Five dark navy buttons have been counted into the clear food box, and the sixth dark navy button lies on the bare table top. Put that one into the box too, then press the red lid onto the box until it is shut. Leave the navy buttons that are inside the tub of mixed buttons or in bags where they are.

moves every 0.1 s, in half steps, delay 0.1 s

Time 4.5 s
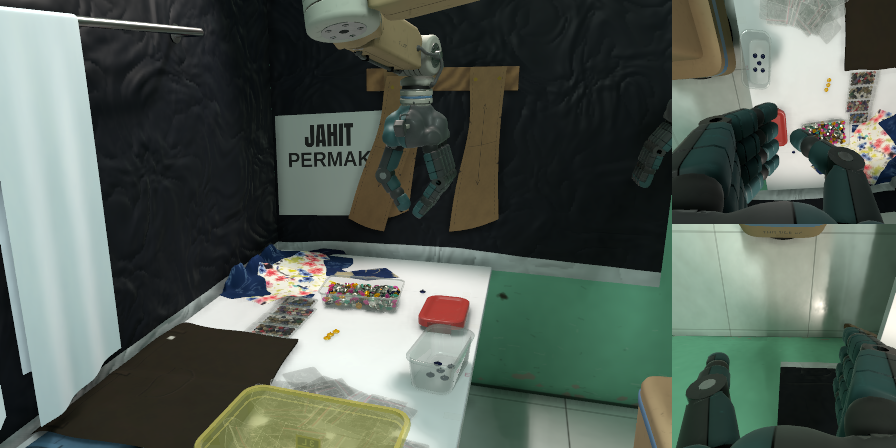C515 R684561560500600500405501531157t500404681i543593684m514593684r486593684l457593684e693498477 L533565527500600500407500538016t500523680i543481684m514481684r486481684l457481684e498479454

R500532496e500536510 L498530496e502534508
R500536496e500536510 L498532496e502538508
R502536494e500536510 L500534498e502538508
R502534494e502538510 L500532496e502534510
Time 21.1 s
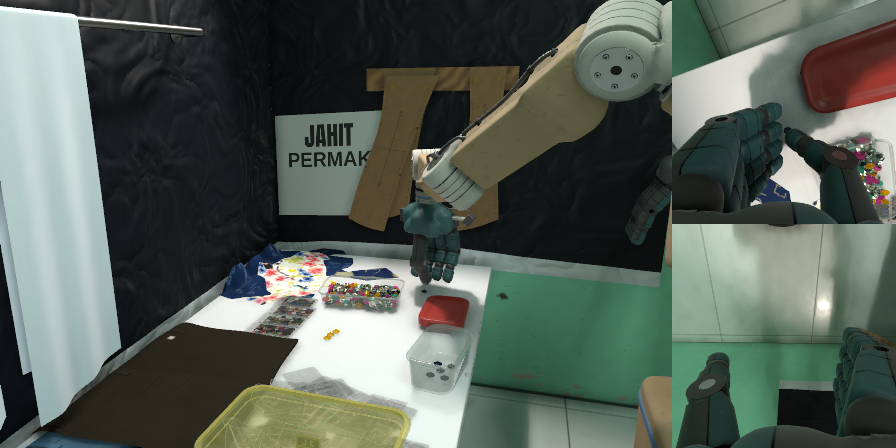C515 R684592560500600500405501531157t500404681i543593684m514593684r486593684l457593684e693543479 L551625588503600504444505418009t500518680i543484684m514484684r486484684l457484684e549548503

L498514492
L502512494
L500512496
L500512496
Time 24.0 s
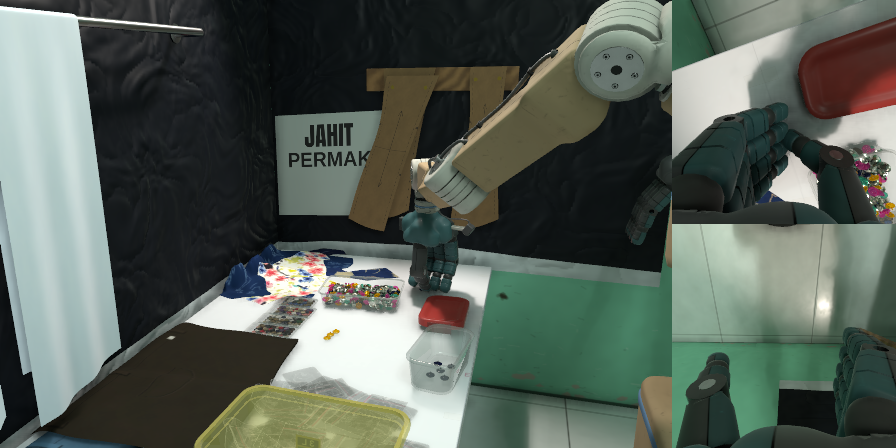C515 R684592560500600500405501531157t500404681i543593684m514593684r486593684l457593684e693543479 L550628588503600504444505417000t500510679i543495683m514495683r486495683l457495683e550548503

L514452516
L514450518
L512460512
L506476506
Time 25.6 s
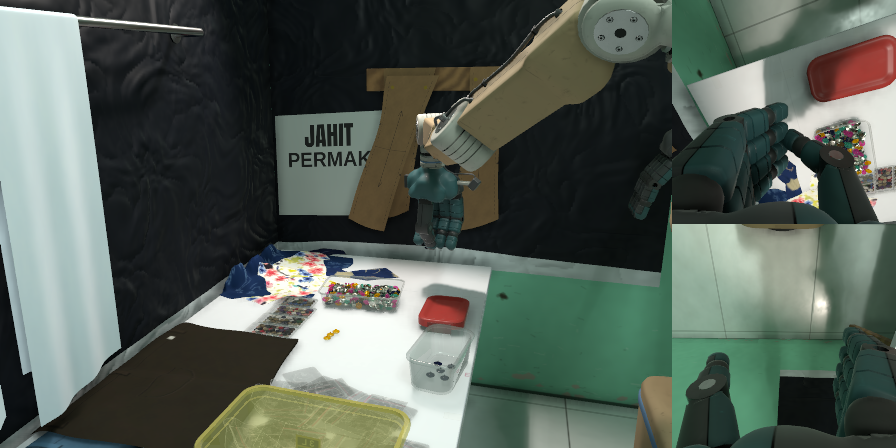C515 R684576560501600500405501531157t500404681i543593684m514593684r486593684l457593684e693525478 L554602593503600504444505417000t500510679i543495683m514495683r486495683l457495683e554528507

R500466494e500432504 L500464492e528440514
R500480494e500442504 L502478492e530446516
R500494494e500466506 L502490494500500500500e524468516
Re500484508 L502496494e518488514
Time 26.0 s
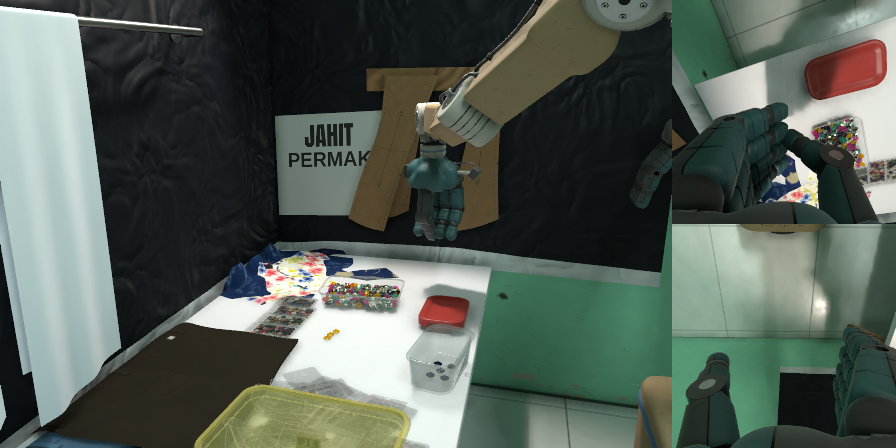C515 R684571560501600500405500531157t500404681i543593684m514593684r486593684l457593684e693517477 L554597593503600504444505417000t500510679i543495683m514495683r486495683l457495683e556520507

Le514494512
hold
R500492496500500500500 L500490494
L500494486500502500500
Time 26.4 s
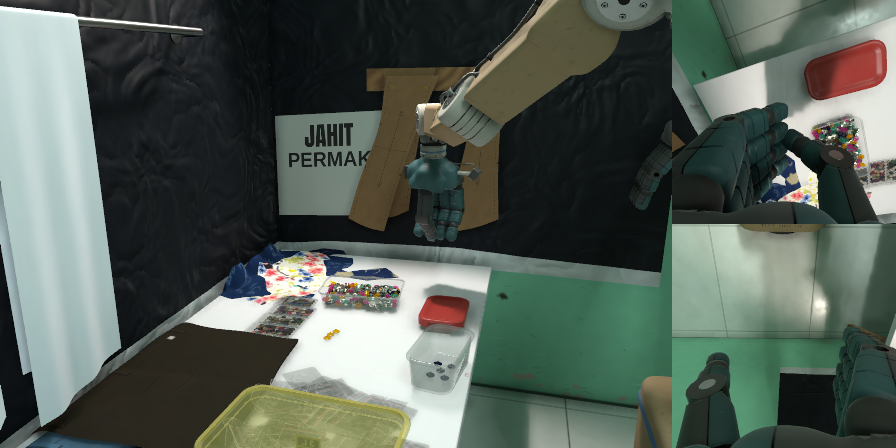C515 R684572560500600500405500531157t500404681i543593684m514593684r486593684l457593684e693517477 L554598593503600504444505417000t500510679i543495683m514495683r486495683l457495683e556520507

L498496472500510500500
L494498450500520502500
L492498430500528502500t500488495r500505498l500505498
L492498416500532500500t500486493i500506497m500506497r500506497l500506497
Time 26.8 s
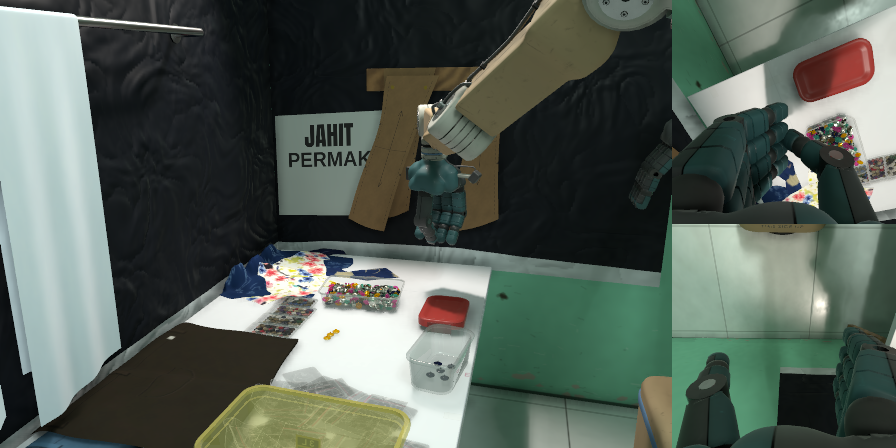C515 R684572560501600500405501531157t500404681i543593684m514593684r486593684l457593684e693517477 L553598585502600503435504424000t500510679i543495683m514495683r486495683l457495683e551525501

L492498412500534500500t500483492i500508497m500508497r500508497l500508497
L492498412498534500500t500480490i500509496m500509496r500509496l500509496
L492500412498536500500t500478488i500510496m500510496r500510496l500510496
L490500410498536500500t500476486i500511495m500511495r500511495l500511495
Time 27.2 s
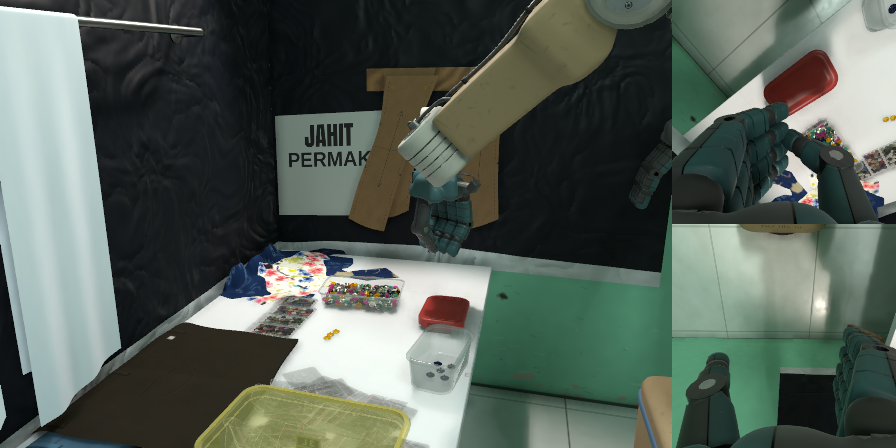C515 R684572560501600500405501531157t500404681i543593684m514593684r486593684l457593684e693517477 L552598567502600503418504443000t500510679i543496683m514496683r486496683l457496683e536532485

L490500410498536500500
L490500412498536500500
L492500414498534500500
L492500412498534500500
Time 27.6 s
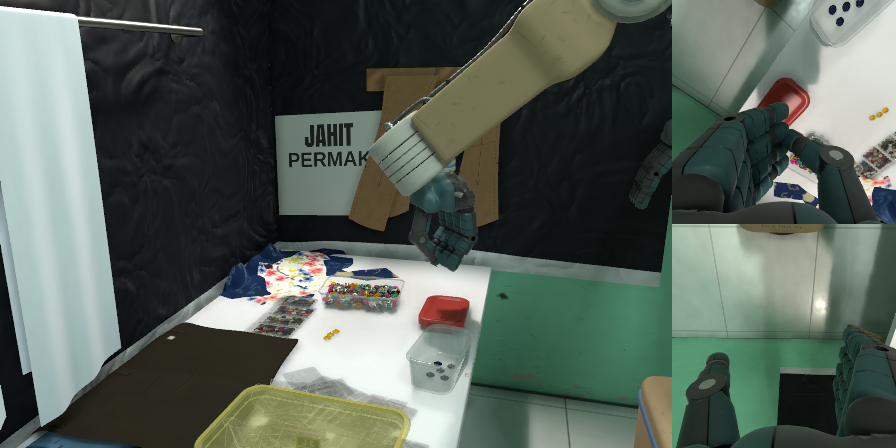C515 R684572560500600500405501531157t500404681i543593684m514593684r486593684l457593684e693516477 L550599548502600503406503467000t500510679i543496683m514496683r486496683l457496683e524533469

L492500412498534502500
L490500412498536502500
L490498414498536500500
L492500412498536500500
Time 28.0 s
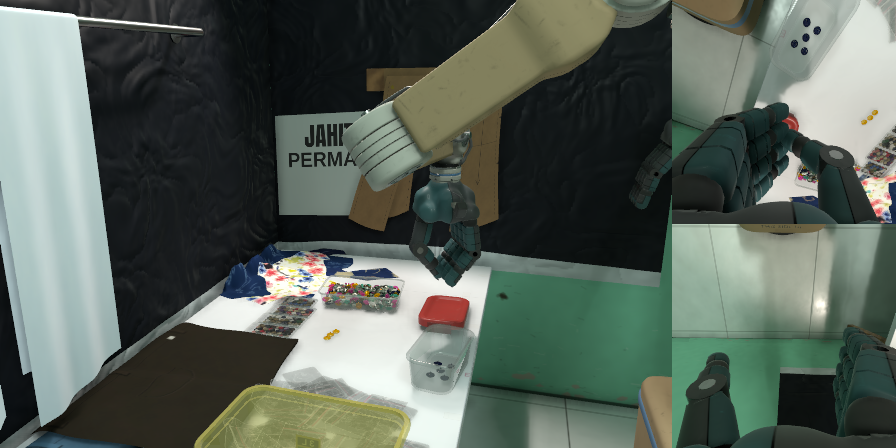C515 R684572560500600500405501531157t500404681i543593684m514593684r486593684l457593684e693516477 L548600526501600502400501496000t500510679i543496683m514496683r486496683l457496683e511526451

L492500412498534500500
L492500412498534500500
L490498414498534502500
L490500414498534502500
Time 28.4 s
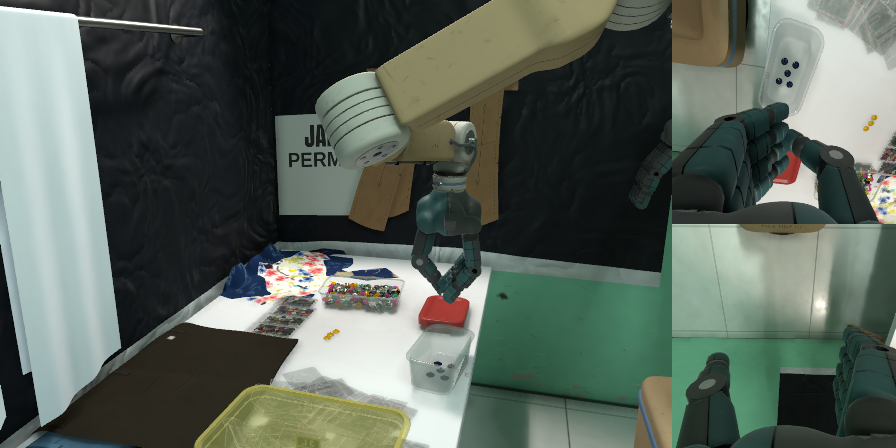C515 R684572560501600500405501531157t500404681i543593684m514593684r486593684l457593684e693516477 L547601507500600501403500523000t500510679i543496683m514496683r486496683l457496683e503516439

L492500416498534500500
L494498426498530500500
L494498444500522500500
L496498464500514500500
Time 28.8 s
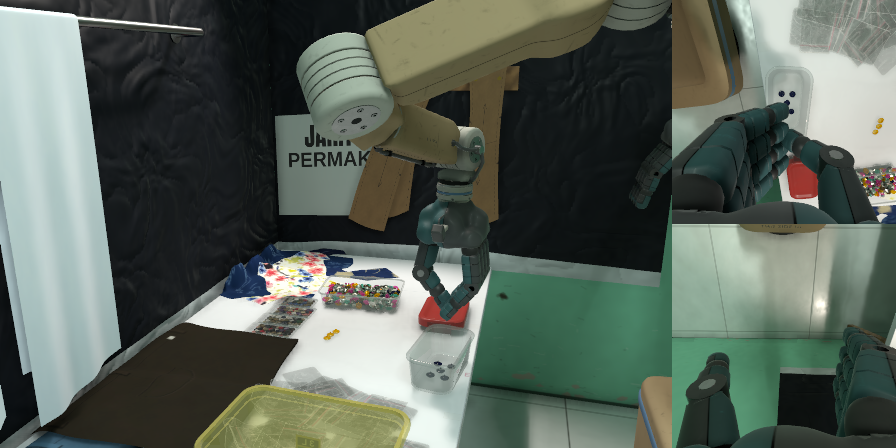C515 R684571560501600500405501531157t500404681i543593684m514593684r486593684l457593684e693516477 L546601493500600501409500542000t500510679i543496683m514496683r486496683l457496683e499507432

Lt500477487i500510495m500510495r500510495l500510495
L500496496t500482490i500508496m500508496r500508496l500508496
Lt500486494i500505498m500505498r500506498l500505498
Lt500490495i500504498m500504498r500504498l500504498
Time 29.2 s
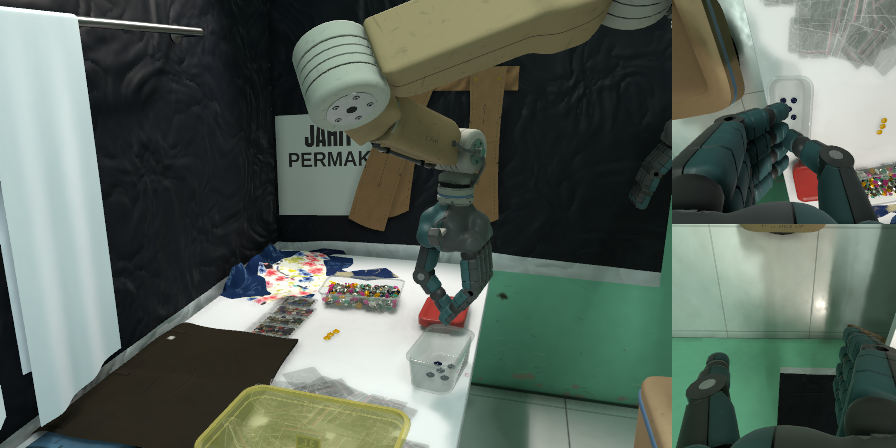C515 R684572560501600500405501531157t500404681i543593684m514593684r486593684l457593684e693516477 L545602490500600501411500546000t500510679i543496683m514496683r486496683l457496683e498504429

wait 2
Lt500489495
hold
L500496500
hold
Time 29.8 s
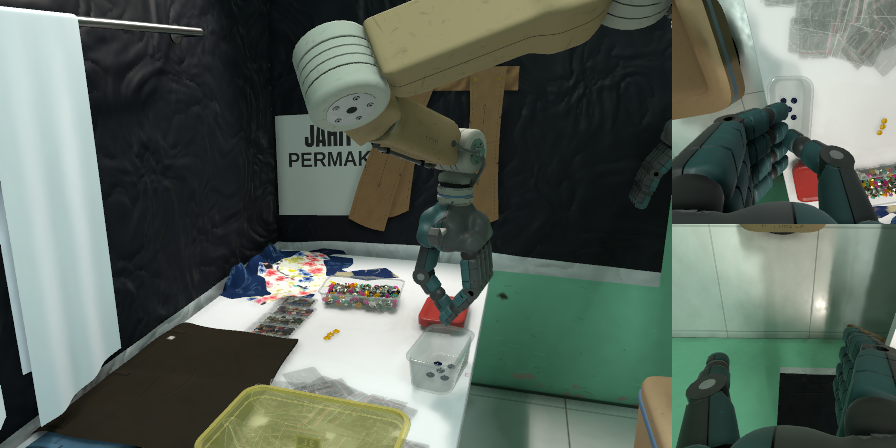C515 R684572560501600500405501531157t500404681i543593684m514593684r486593684l457593684e693516477 L545602490500600501411500546000t500510679i543496683m514496683r486496683l457496683e498504429

hold
hold
L496516506
L490538512
L490546512t500488495i500505498m500505498r500505498l500505498
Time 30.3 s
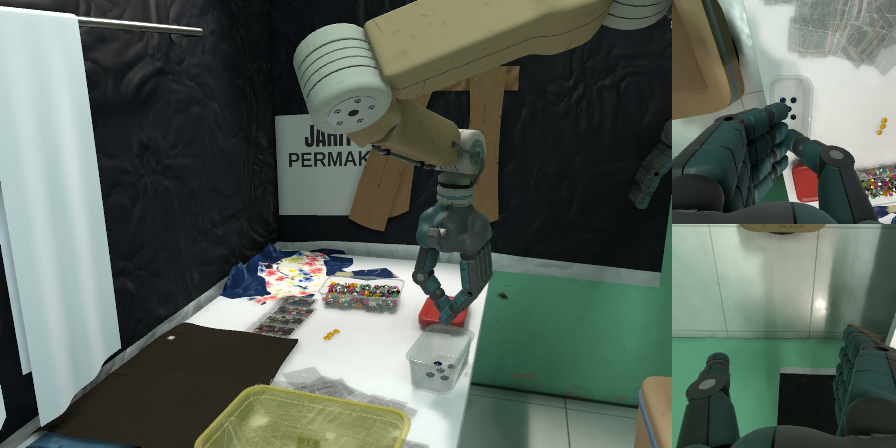C515 R684572560501600500405500531157t500404681i543593684m514593684r486593684l457593684e693516477 L544605491500600501411500546000t500510679i543496683m514496683r486496683l457496683e500511427

L492544510t500485493i500506497m500506497r500506497l500506497
L496540504t500483492i500508497m500508497r500508497l500507497
L500532500500500500500t500480490i500509496m500509496r500509496l500509496
L500526498t500478488i500510495m500510495r500510495l500510495
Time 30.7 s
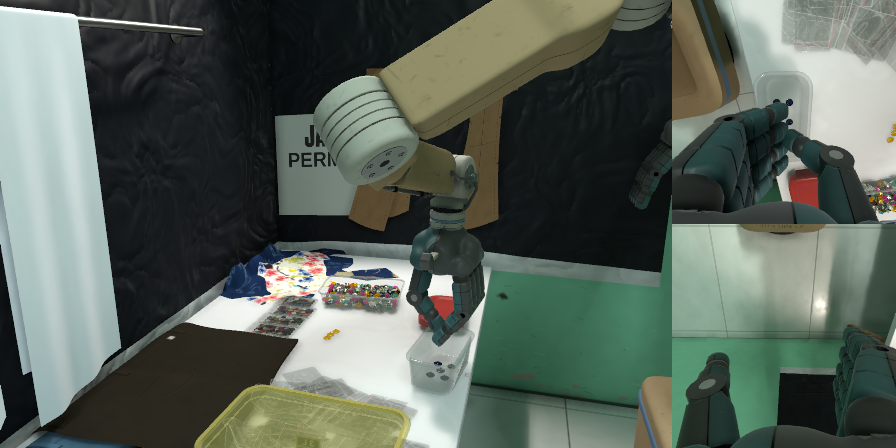C515 R684572560501600500405500531157t500404681i543593684m514593684r486593684l457593684e693516477 L543615493500600500411500546000t500510679i543496683m514496683r486496683l457496683e507523423

L500524500t500482491i500508497m500508497r500508497l500508497
L500514500t500487494i500505498m500505498r500505498l500505498
Lt500490495i500504498m500504498r500504498l500504498
hold
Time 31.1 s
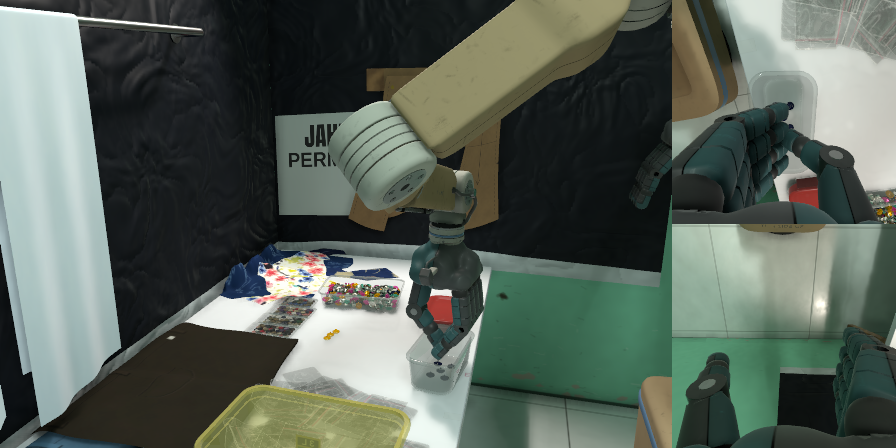C515 R684572560501600500405501531157t500404681i543593684m514593684r486593684l457593684e693516477 L543620494500600500411500546000t500510679i543496683m514496683r486496683l457496683e509527422

hold
Lt500496498i500500499m500500499r500500499l500499499
Lt500502501i500497500m500497500r500497500l500497500
L502496498t500508501i500492500m500492500r500492500l500492500
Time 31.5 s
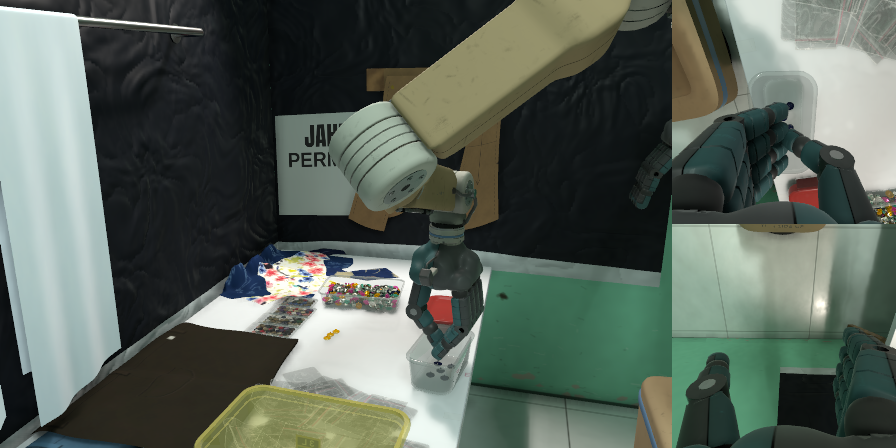C515 R684572560501600500405501531157t500404681i543593684m514593684r486593684l457593684e693516477 L543619494500600500411500546000t500510679i543495683m514495683r486495683l457495683e509527422

Lt500514501i500487500m500487500r500487500l500487500
Lt500512501m500491500r500491500
Lt500508500m500492500r500492500
Lt500503500
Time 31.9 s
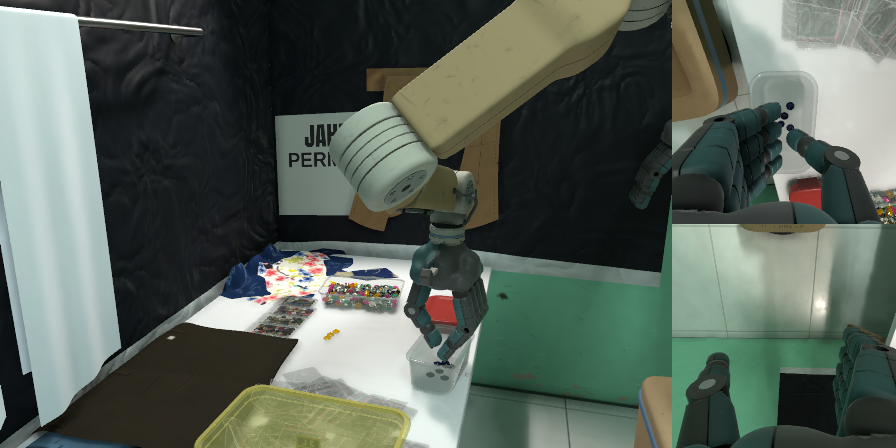C515 R684572560501600500405501531157t500404681i543593684m514593684r486593684l457593684e693516477 L543619494500600500411500546012t500520680i543483683m514483683r486483683l457483683e509527422

Lt500502500
Ll500498501
Lt500502501
hold
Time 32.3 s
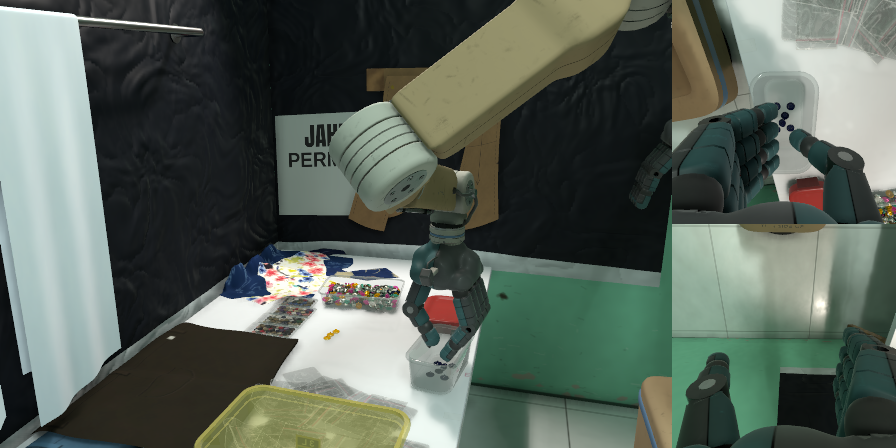C515 R684572560501600500405501531157t500404681i543593684m514593684r486593684l457593684e693516477 L543619494500600500411500546015t500522680i543481683m514481683r486481683l457481683e509527422

hold
Lt500502501l500498501
L500486498
L500468498
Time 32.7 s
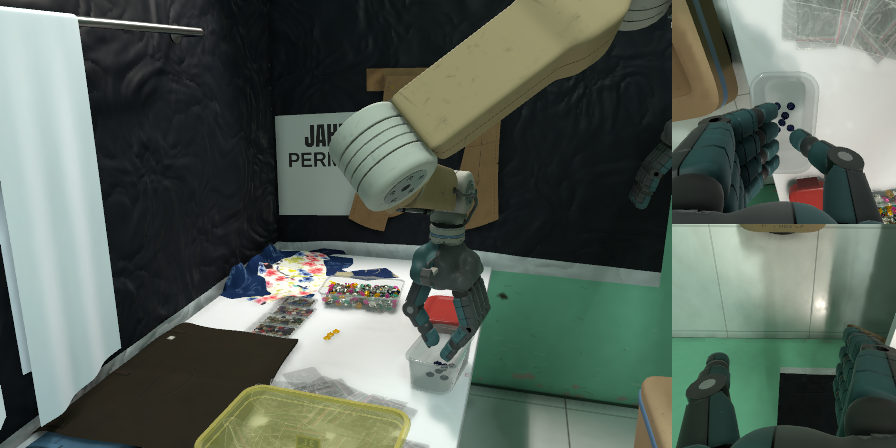C515 R684572560501600500405501531157t500404681i543593684m514593684r486593684l457593684e693516477 L543619494500600500411500546015t500522680i543481683m514481683r486481683l457481683e509527422

L500450502t500501500
L502438506l500500501
L504436508t500500499
L504448506
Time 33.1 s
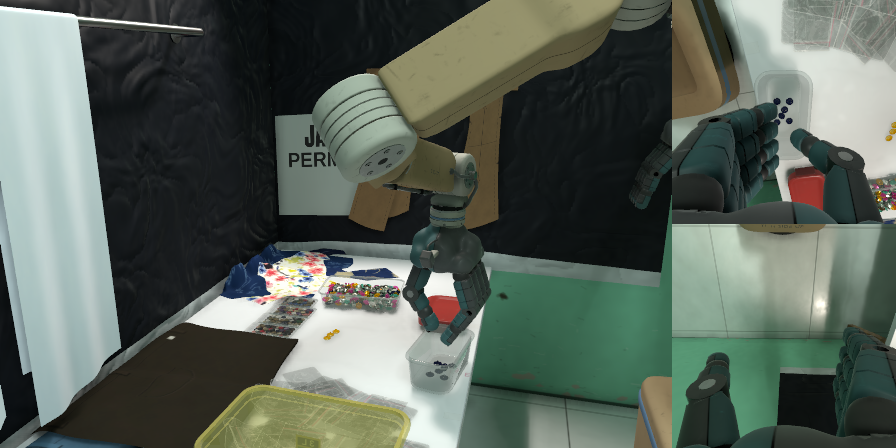C515 R684572560501600500405501531157t500404681i543593684m514593684r486593684l457593684e693516477 L543608494500600500411500546017t500523681i543481683m514481683r486481683l457481683e501513428

L502466504t500499500
L502484500
hold
L500496498
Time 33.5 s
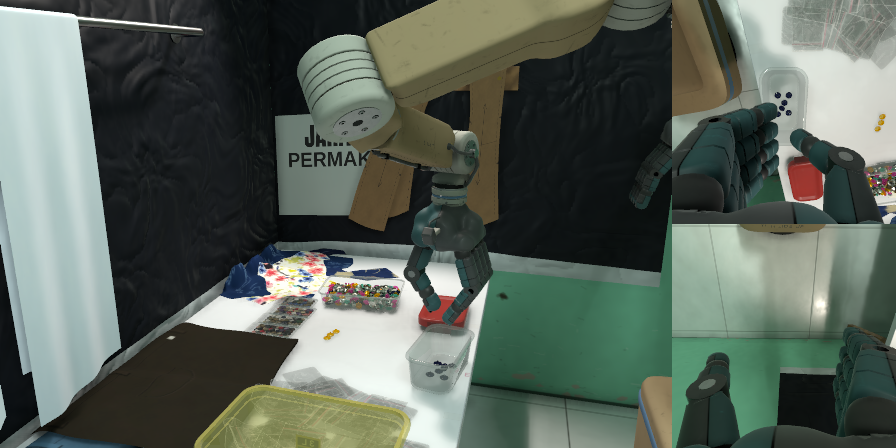C515 R684572560501600500405501531157t500404681i543593684m514593684r486593684l457593684e693516477 L544603495500600500411500546016t500523680i543481683m514481683r486481683l457481683e499508431

hold
Lt500504502i500496502m500496502r500496502l500496502
Lt500521507i500479506m500479506r500479506l500479506
Lt500543507i500457506m500457506r500457506l500457506
Lt500562501i500446503m500446503r500446503l500446503
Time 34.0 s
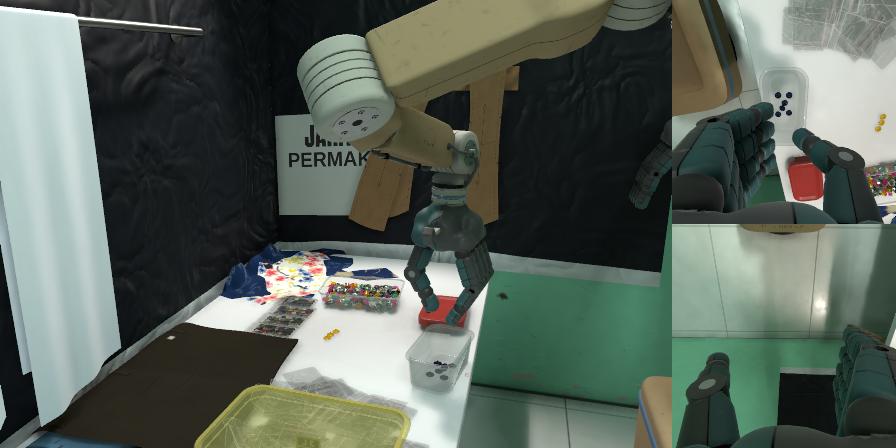C515 R684572560501600500405501531157t500404681i543593684m514593684r486593684l457593684e693516477 L544603495500600500411500546049t500537686i543462689m514462689r486462689l457462689e499508432

Lt500559495i500455498m500455498r500455498l500455498
Li500469494m500469494r500469494l500469494
Lt500524493i500478494m500478494r500478494l500478494
hold
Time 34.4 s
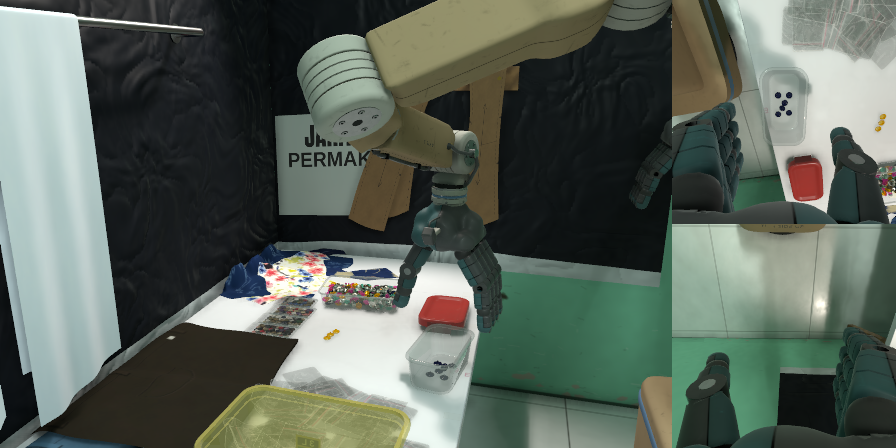C515 R684572560501600500405501531157t500404681i543593684m514593684r486593684l457593684e693516477 L544603495500600500411500546151t500591683i543414686m514414686r486414686l457414686e499508432

hold
L504500522500498502500t500498498i500505499m500505499r500505499l500505499
L510504550500496502500t500491499i500511500m500511500r500511500l500511500
L516510576500494500500t500490499i500511499m500511499r500511499l500511499
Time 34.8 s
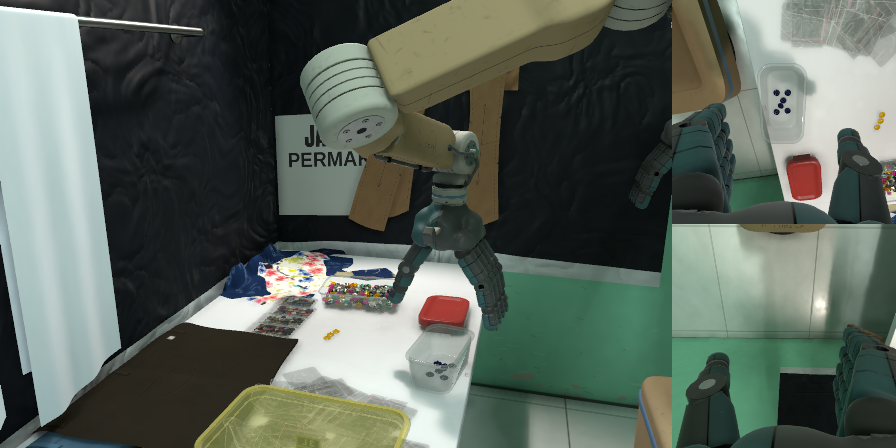C515 R684571560501600500405501531157t500404681i543593684m514593684r486593684l457593684e693516477 L545604501500600500410500545153t500592681i543413684m514413684r486413684l457413684e502514434

L520512592500492500500t500490499i500511499m500511499r500511499l500511499
L522512598502490500500t500490499i500511499m500511499r500511499l500511499
L522514602502490500500t500490499i500512500m500512500r500512500l500512500
L522514602502492500500t500489499i500506500m500506500r500506500l500506500
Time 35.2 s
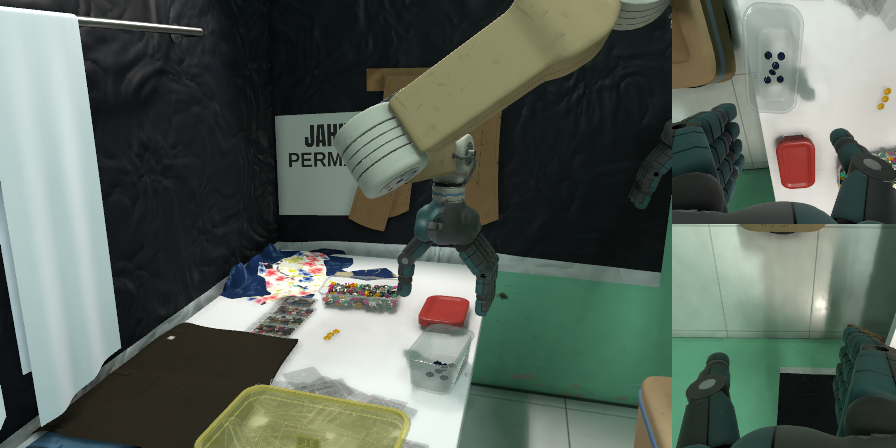C515 R684572560501600500405501531157t500404681i543593684m514593684r486593684l457593684e693516477 L548608522500600500408500538127t500580681i543427683m514427683r486427683l457427683e514532447

L522514602502492502500t500491499i500506500m500506500r500506500l500506500
L522512602502492502500t500494501i500504500m500504500r500504500l500504500
L520512594502492502500t500498500i500503500m500503500r500503500l500503500
L514508574504494502500t500494501i500503501m500503501r500503501l500503501
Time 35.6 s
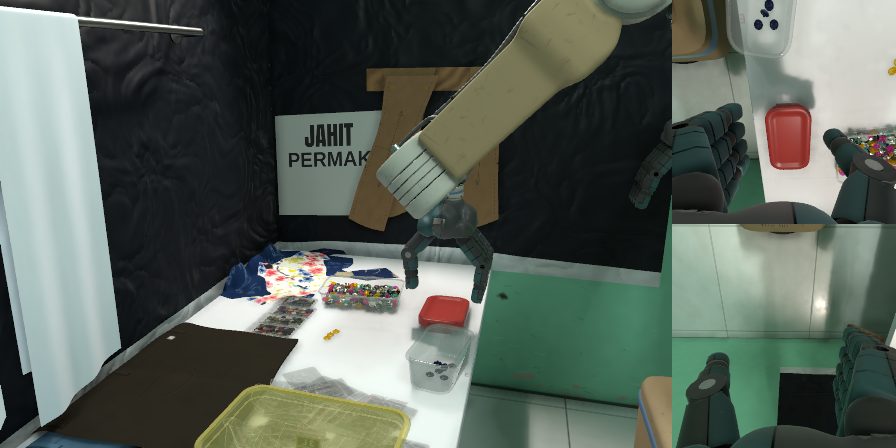C515 R684572560501600500405501531157t500404681i543593684m514593684r486593684l457593684e693517477 L552611542500600499406501534114t500572680i543432683m514432683r486432683l457432683e526539461

L510504550504496500500t500499500i500501500m500501500r500501500l500501500
L504500524t500499500
L498496506502498502500i500499500m500499500r500499500l500499500
hold
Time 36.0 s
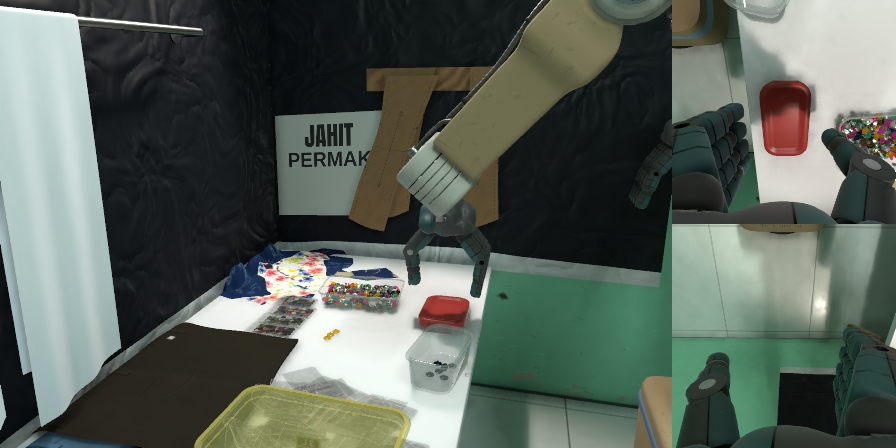C515 R684572560501600500405501531157t500404681i543593684m514593684r486593684l457593684e693517477 L554613551500600499405500531111t500570681i543434683m514434683r486434683l457434683e535541471

hold
L500496498
hold
L502500500
R502496496 L502514502
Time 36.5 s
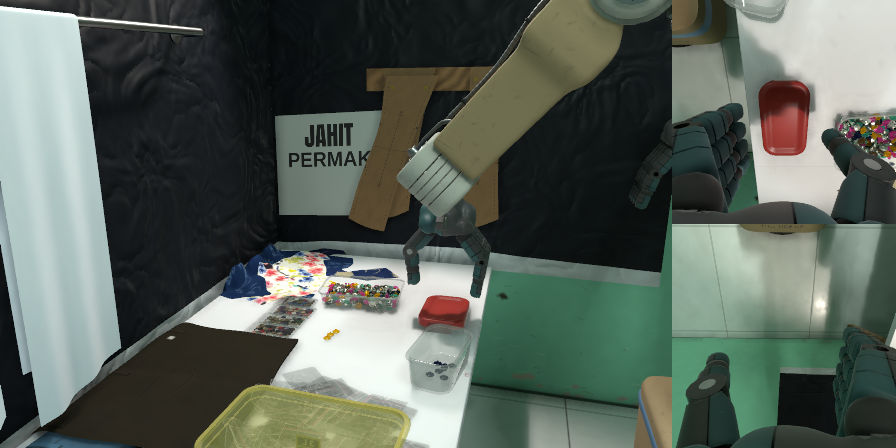C515 R684572560501600500405501531157t500404681i543593684m514593684r486593684l457593684e693517477 L554613551500600500405500531112t500570681i543433684m514433684r486433684l457433684e535541471

L502528502
L500540502502502500500
L500546504
L502542502500502500500
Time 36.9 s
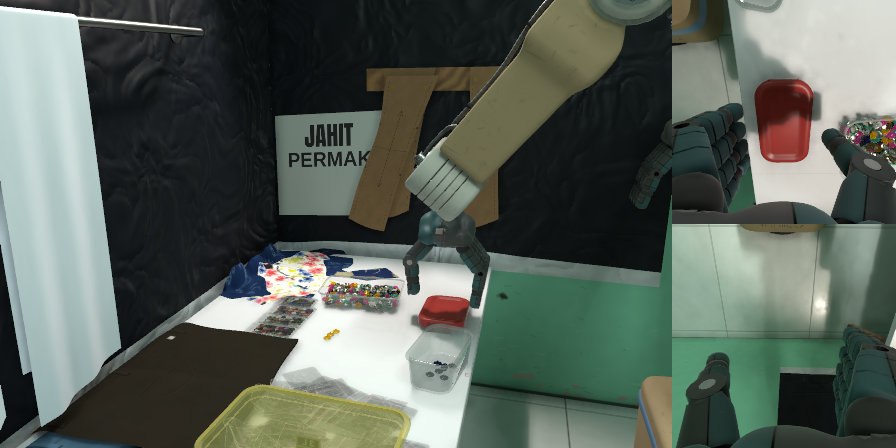C515 R684572560501600500405501531157t500404681i543593684m514593684r486593684l457593684e693517477 L554622552500600500405500532112t500570681i543433684m514433684r486433684l457433684e539544471

L502532500
L502526500
L500524498
L500512498
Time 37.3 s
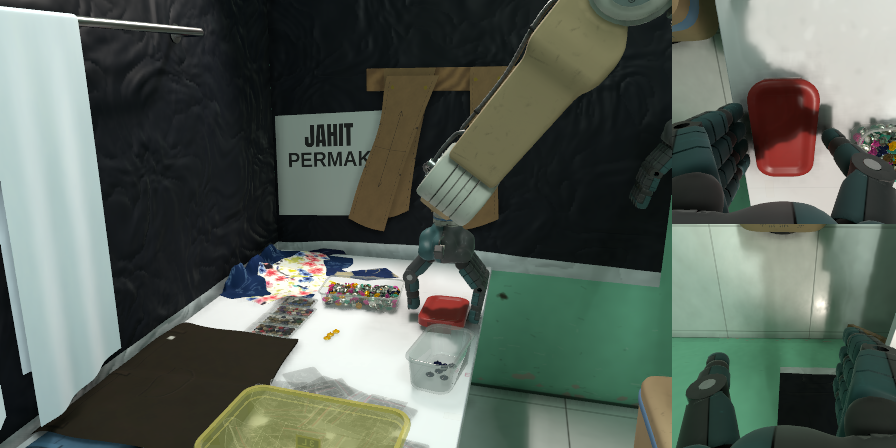C515 R684572560501600500405501531157t500404681i543593684m514593684r486593684l457593684e693517477 L554630553500600500405500532112t500570681i543433684m514433684r486433684l457433684e543546472

hold
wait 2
Lt500498500i500502500m500502500r500502500l500502500
Lt500493500i500508500m500508500r500508500l500508500
Lt500489500i500512500m500512500r500512500l500512500
